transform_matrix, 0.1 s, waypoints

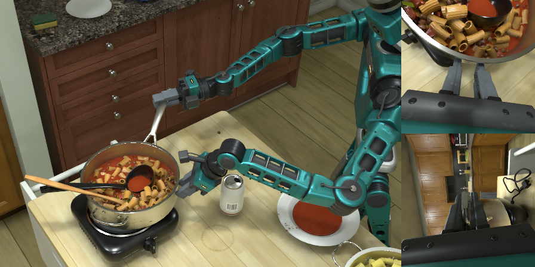R 707 188 210, 88 46 -7, 1 -17 -99, 12. L 586 447 131, 59 -9 -81, -1 -99 11, 25. Camera 417 1428 1241, 9 -73 -67, -99 -15 2
right matrix: 0.468 0.007 0.884 0.707 -0.870 -0.170 0.462 0.188 0.153 -0.985 -0.073 0.210; gripper: 0.012
left matrix: 0.811 -0.014 0.585 0.586 0.051 -0.994 -0.095 0.447 0.583 0.106 -0.805 0.131; gripper: 0.025

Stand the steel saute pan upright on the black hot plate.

right matrix: 0.473 -0.019 0.881 0.682 -0.872 -0.154 0.465 0.237 0.127 -0.988 -0.090 0.210; gripper: 0.000
left matrix: 0.809 -0.071 0.583 0.599 0.002 -0.992 -0.124 0.494 0.588 0.102 -0.803 0.132; gripper: 0.024
